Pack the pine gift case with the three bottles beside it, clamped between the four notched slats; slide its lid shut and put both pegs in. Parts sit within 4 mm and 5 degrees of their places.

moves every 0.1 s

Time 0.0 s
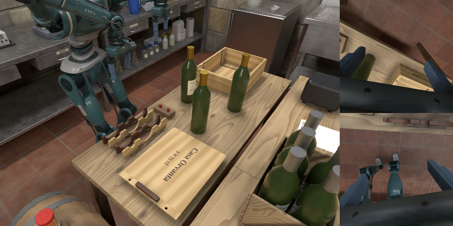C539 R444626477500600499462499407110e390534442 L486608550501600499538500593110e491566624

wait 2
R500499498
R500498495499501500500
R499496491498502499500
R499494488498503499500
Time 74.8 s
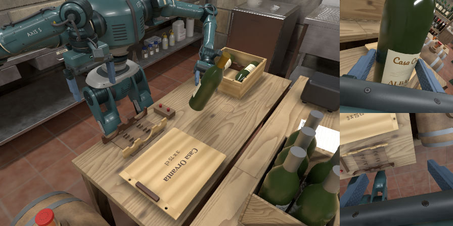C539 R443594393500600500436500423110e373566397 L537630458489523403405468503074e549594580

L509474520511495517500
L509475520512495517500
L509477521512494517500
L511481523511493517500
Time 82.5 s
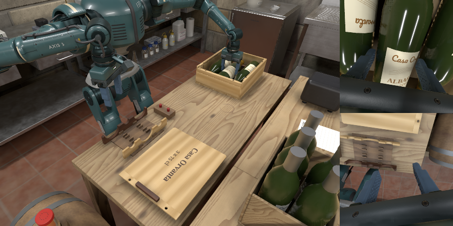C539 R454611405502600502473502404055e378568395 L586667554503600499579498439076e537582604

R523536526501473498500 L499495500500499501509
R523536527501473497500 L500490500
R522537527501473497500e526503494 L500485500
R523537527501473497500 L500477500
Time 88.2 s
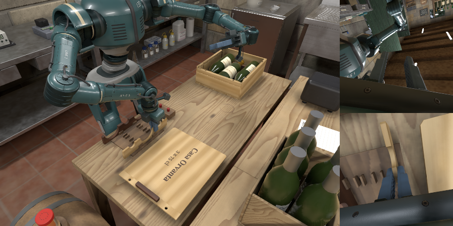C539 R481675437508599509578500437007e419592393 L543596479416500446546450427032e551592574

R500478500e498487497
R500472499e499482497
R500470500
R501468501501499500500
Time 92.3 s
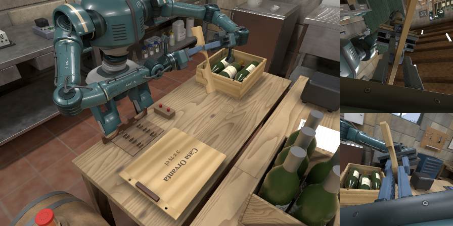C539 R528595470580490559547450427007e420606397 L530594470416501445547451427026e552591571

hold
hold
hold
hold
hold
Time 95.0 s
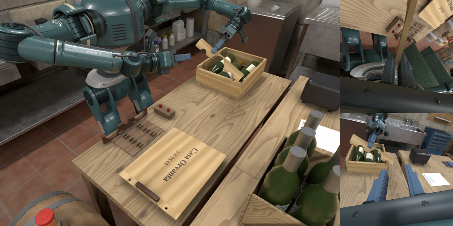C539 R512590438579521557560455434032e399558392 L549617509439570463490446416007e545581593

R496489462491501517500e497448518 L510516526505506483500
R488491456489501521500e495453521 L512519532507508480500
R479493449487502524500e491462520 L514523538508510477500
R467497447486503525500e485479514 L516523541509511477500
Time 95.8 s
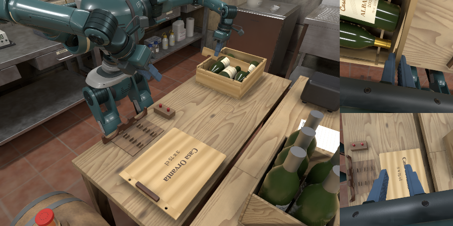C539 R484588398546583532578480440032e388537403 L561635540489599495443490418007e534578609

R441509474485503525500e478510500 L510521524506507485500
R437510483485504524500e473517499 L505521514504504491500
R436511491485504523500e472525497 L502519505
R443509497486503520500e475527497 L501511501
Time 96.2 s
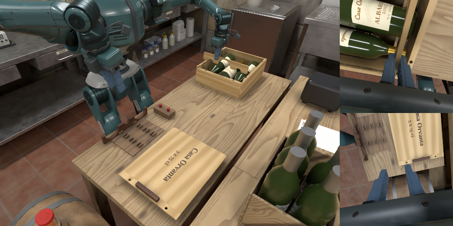C539 R457592392516598510578494438032e377544402 L563643545500600500439500421007e531577612

R452507500489502516500e481524498
R465505502493501512500e488519498 L500500500
R477504502495500508500e492515498
R489503502498500504500e498509498
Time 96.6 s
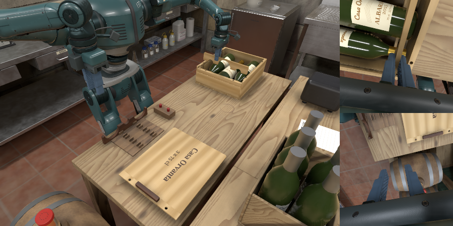C539 R444594392501600500577499436032e370553402 L563644545500600500439500421007e531578612

hold
hold
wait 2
L500501500
L500503500
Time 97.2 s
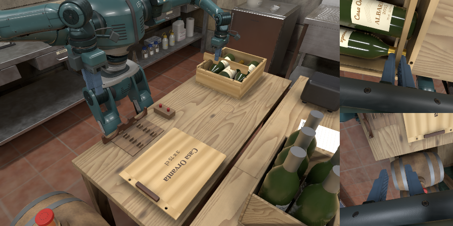C539 R443594393500600500577500436032e370553402 L563644545500600500439500421007e531578612

L500505499499500499500
L500505499
L500505500
L500506500
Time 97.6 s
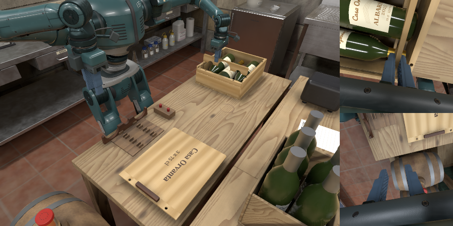C539 R443594393501600500577500436032e370554402 L563646545501600499439500421007e531578612

L500506500
L500506500
L500505500
L500505500
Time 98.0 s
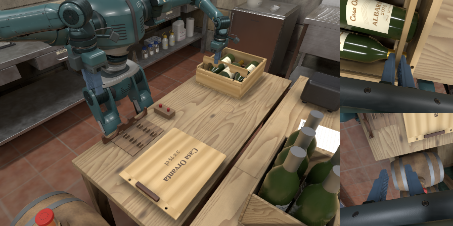C539 R443594393501600500577500436032e370554402 L563649545501600499439500421007e531578611

L500505500
L500506500
L500505500
L500503500
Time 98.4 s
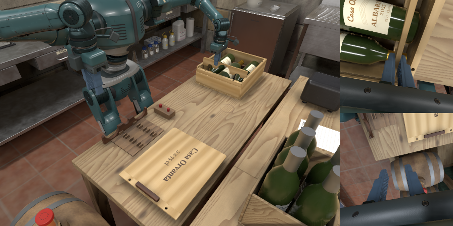C539 R443594393501600500577500436032e370554402 L563651545501600499439500421007e531578611

hold
hold
L500501500
L500509500
L500517499
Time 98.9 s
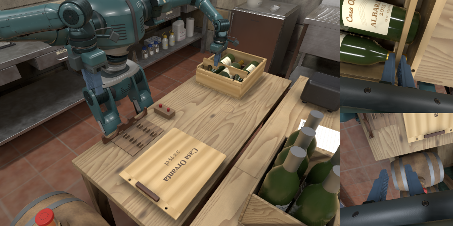C539 R443594393501600500577500436032e370554402 L563653545501600499439500421007e532579611

L500521500
L500521500499500499500
L500517500
L500511500
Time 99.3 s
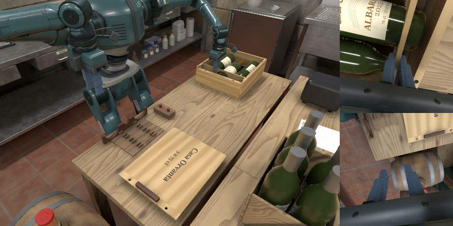C539 R443594393501600500577500436032e370554402 L563661545501600499439500421007e533580609

L500507500
L500506499
hold
hold
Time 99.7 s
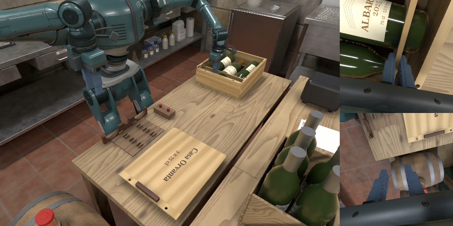C539 R443594393501600500577500436032e370554402 L563663545502600499439500421007e534581609

hold
L500500500500500500500
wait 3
L500500500500500500515
hold
hold
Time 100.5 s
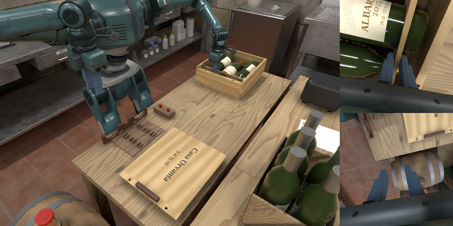C539 R443594393501600500577500436032e370554402 L563663545502600499439500421016e534581609

hold
L500498500
L500491500
L500483500
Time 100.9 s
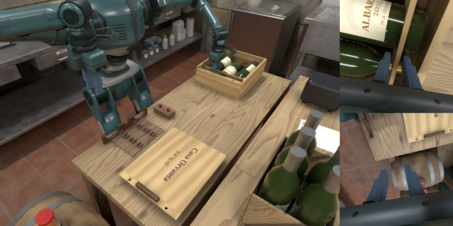C539 R443594393501600500577500436032e370554402 L563662545502600499439500421022e533580609

L500477500
L500472500
L500468500
L501469500
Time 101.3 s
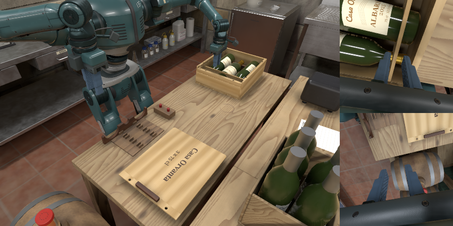C539 R443594393501600500577500436032e370554402 L563650545502600499439500421022e531578612

L500476500
L500485500
hold
L500499500
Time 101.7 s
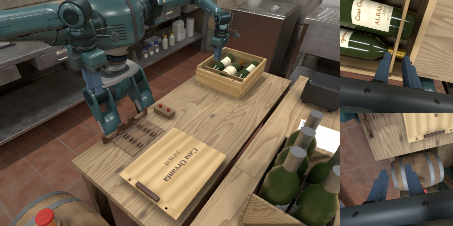C539 R443594393501600500577500436032e370554402 L563643545502600499439500421022e530577612

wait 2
B500501500
B500506500
B500513500
B500521500
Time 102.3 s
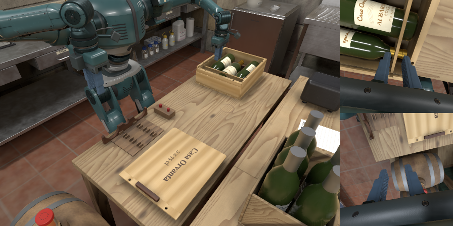C539 R445594394501600501577500436032e372554403 L565643546502600499439500421022e532577614

B500527500
L501500500 B500531500
B501532500
B501531500
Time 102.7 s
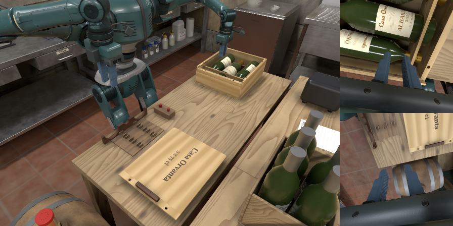C539 R453594404501600500577500436032e380554413 L573643556502600499439500421022e540577624

B500529500
R500500499 B500525500
B500519500
B500511500
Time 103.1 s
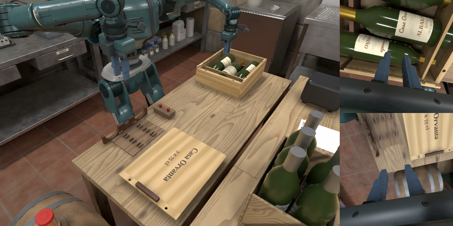C539 R460594413500600500577500436032e387553422 L580643565501600499439500421022e547577632

hold
hold
hold
hold
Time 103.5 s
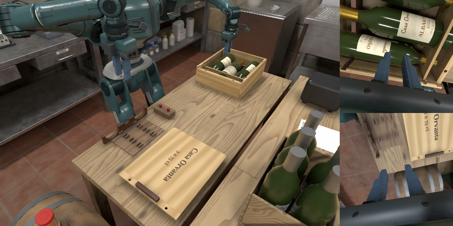C539 R461594413501600500577500436032e387553422 L581643565502600499439500421022e548577633

hold
R499503501500496500500 L498499496498501501510
R499506502500491500500e499510497 L496497491496502501500
R498510505500486499500e498517496 L493495486493504501500
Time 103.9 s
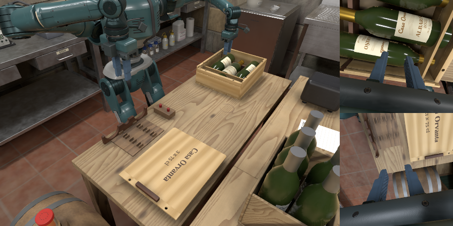C539 R461595414501600500581500441032e387555422 L580642563501600496438497422032e548577633

R497513506500481499500e497518497 L491494482491505502500
R496516507500477499500e496515499 L489493478489506503500
R496518508501474499500e494511501 L488492474487507503500
R496519509501472499500 L486490470485509504500
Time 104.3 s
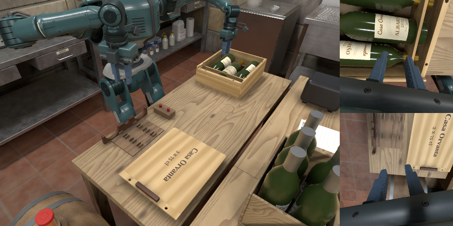C539 R459602417502600501596499471032e385562421 L575639554496598481431483429032e547577633

R496519509500472499500 L484489467484510504500
R496520509500472499500 L483489466483509504500
R497519509500472499500 L483488466483509505500
R496519508500472499500 L483488467483509504500
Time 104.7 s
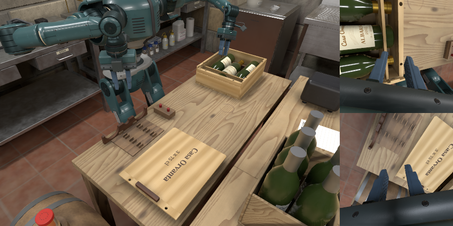C539 R458610421503600502599497512032e382567422 L568634540486590459424463446032e549578632

R495519508500472499500 L484488467483509504500
R495520509500472499500 L483487467483509503500
R495520509500472499500 L484486466482508502500
R495519508500472498500 L484487466482507501500
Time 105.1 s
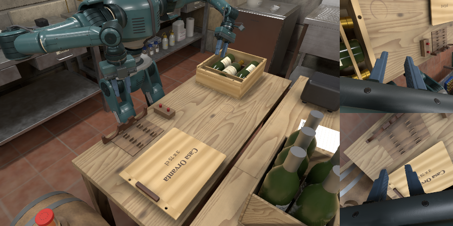C539 R456619424503600503585496552032e379572423 L561629525475576440420449468032e551579629

R495519508500472498500 L484487466481507501500
R494520508500472498500 L484486466481507501500
R494519508500472498500 L484486467481506500500
R494519509500472499500 L484486467481505499500
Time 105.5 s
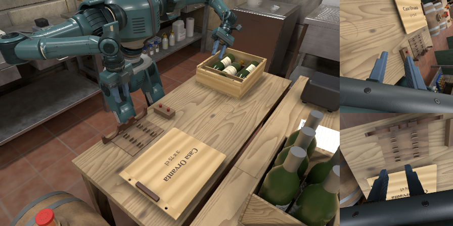C539 R453627428504600504557494582032e376577425 L554623511468557424418443492032e555582625

R495520509500471499500 L485486467481505499500
R495520508500472498500 L485486468481505500500e511511483
R494519508499472497500 L485486469482504500500
R494519508499472498500e493504505 L487487472484504499500
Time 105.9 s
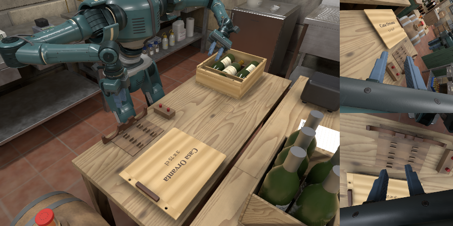C539 R451636432505600505517494598032e373580428 L547617497462535414418444513032e559587618

R495519509499472498500e495500503 L489489476485504499500
R495520508499472498500e494501504 L491491480488503499500
R494520508500472497500e494502505 L492493484490502500500
R494519508500472497500e495500504 L494494489493502500500
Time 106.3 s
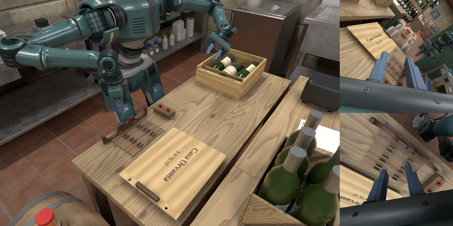C539 R448645435506600507475495597032e371580429 L543613488458519411419449527032e562594611

R494519509499472497500 L496496493495501500500
R495519508499472497500
R495518508499473498500
R495516507499477498500 L500500500
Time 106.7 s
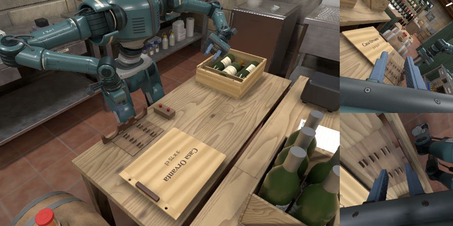C539 R446653439507599508438498579032e370580430 L542612486457515411419450530032e562597610

R496513506499481498500
R497509504500486499500
R498506503500491499500
hold
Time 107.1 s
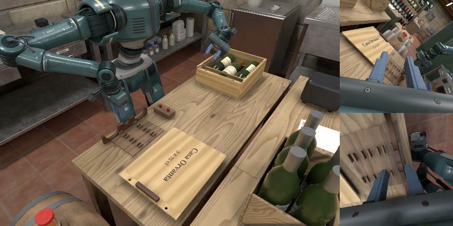C539 R445657441507599508422500563032e369580431 L542612486457515411419450530032e562597610

R500501501500499500500
hold
hold
R498510500
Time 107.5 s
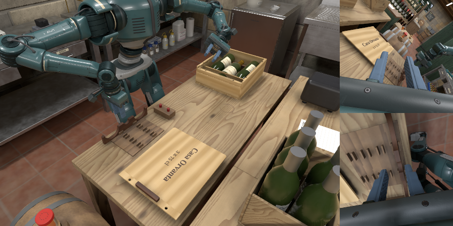C539 R445658441507599509422500562032e370580431 L542612486457515411419450530032e562597610

R497519500
R497524499
R497524499499500501500
R498523500
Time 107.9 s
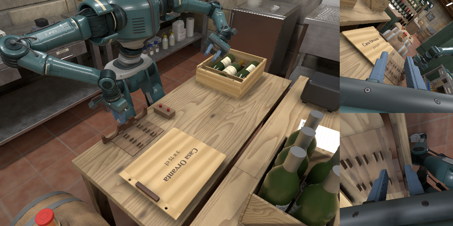C539 R444666441507599508422500562032e373580428 L542612486457515411419450530032e562597610

R500520500
R500517500
R500515500
R500509500
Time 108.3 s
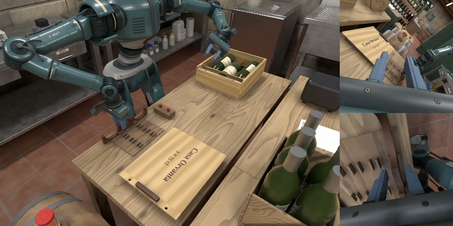C539 R443674441506600508422500562032e378580424 L542612486457515411419450530032e562597610

hold
hold
R500499500500500499468
hold
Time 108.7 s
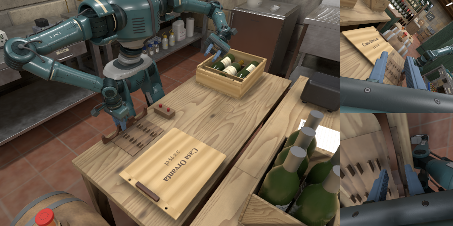C539 R443676441506599508422500562029e378580424 L542612486457515411419450530032e562597610

hold
hold
hold
hold
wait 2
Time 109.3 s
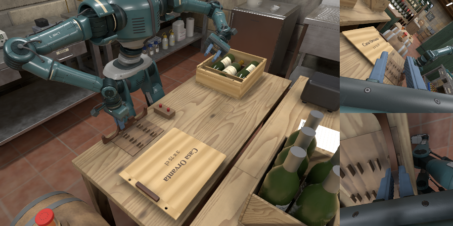C539 R443675441507599508422501562011e378580424 L542612486457515411419450530032e562597610

R500490500
R500479500
R500472500
R500470500
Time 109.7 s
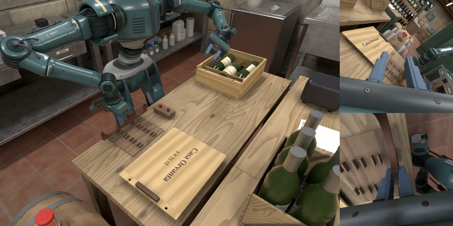C539 R443670441507599508422501562011e373580428 L542612486457515411419450530032e562597610

R502468501501500500500
R506467502504501500500
R520468507510502498500
R535471513516502495500
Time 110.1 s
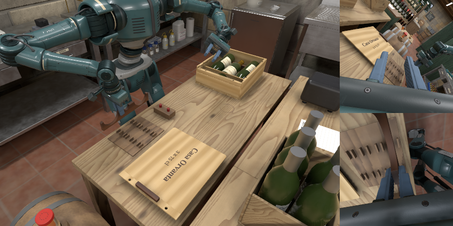C539 R447654442509599514423498564011e370579430 L542612486457515411419450530032e562597610

R546476517522503493500
R552479519525504491500
R555479519526504491500
R556479519527504491500
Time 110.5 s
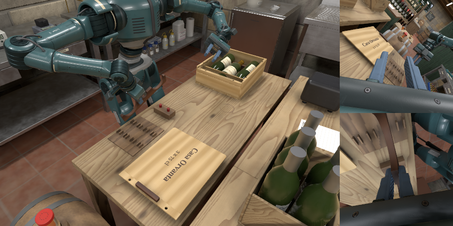C539 R469644450521586546425484564011e385577420 L542612486457515411419450530032e562597610

R556479519527504491500
R555479519527504491500
R554479519527503492500
R554479518527502493500
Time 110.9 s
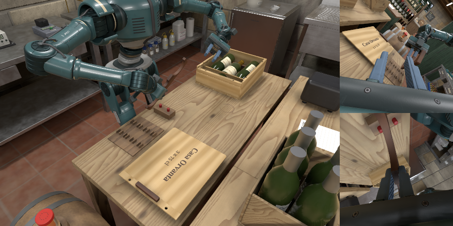C539 R492635458533559574425469558011e403579413 L542612486457515411419450530032e562597610

R554479517527502493500
R553479516527502493500
R551479516527502494500
R549479515526502494500
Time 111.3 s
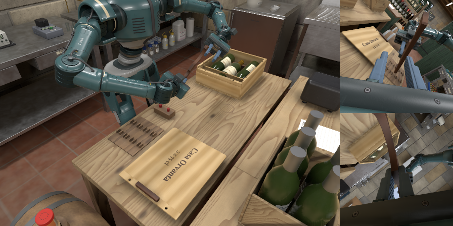C539 R515625465538523589422456545011e423589411 L542612486457515411419450530032e562597610

R542482512523501495500
R534486509519501496500
R524490506513501497500
R516494504508501498500
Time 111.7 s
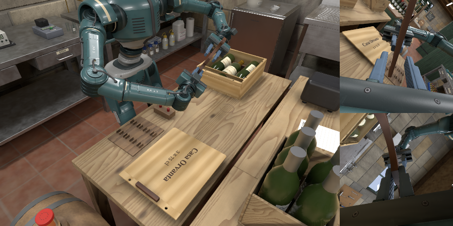C539 R530619469540495592419450532011e436600415 L542612486457515411419450530032e562597610

R508497503505500499500
hold
hold
hold
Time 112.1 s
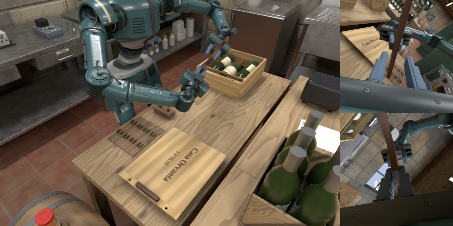C539 R532618469540490591419450530011e439602416 L542612486457515411419450530032e562597610

hold
L498498491500500499500
L496496483501500499500
L495496478
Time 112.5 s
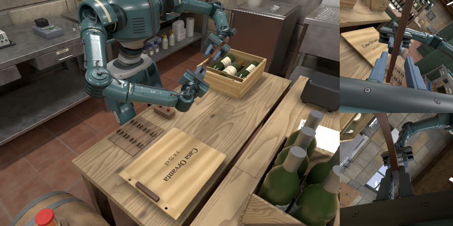C539 R532618469540491591419450530011e439602416 L541611481457516411419450530032e563596606

L495496478501499499500
L494497479
L494499482
L495501484
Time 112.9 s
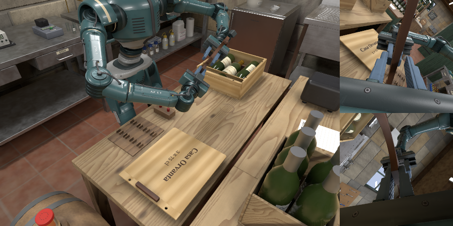C539 R532618469540491591419450530011e439602416 L538610473458517411418451529032e567596597

L496500487
L496500493
hold
R500500500 L500500500
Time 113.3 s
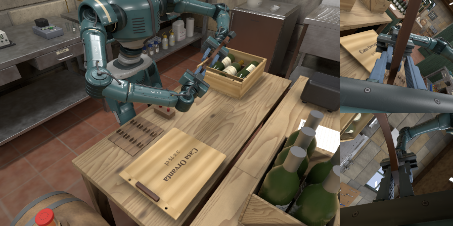C539 R532618469540491591419450530011e439602416 L537610470458517411418451529032e568595594

L500500500500500500468
hold
hold
hold
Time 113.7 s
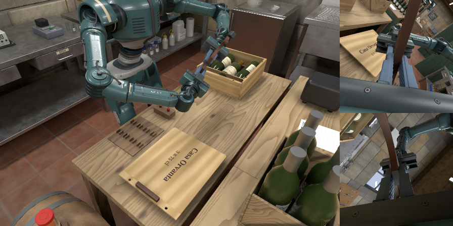C539 R532618469540491591419450530011e439602416 L537610470458517411418451529012e568595594

hold
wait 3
R500500500500501500521
hold
hold
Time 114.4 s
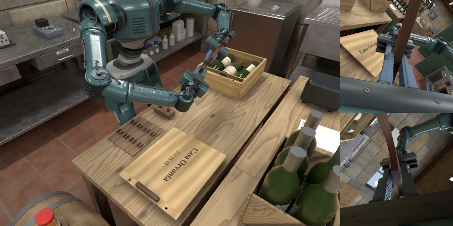C539 R532618469541491591419450531023e438602416 L537610470458517411418451529012e568595594

hold
R500500500
hold
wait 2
L503499505
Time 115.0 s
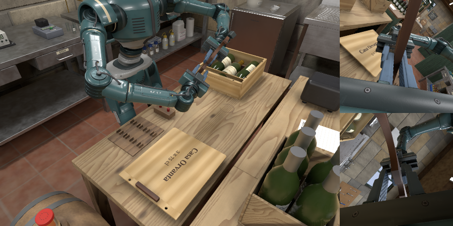C539 R532618469541491591419450531032e438602416 L537610470458517411418451529012e568595594

L507497515
R498500495 L513498526503500501500
R493501485 L519502534509499501500
R490503476 L525507540515498502500
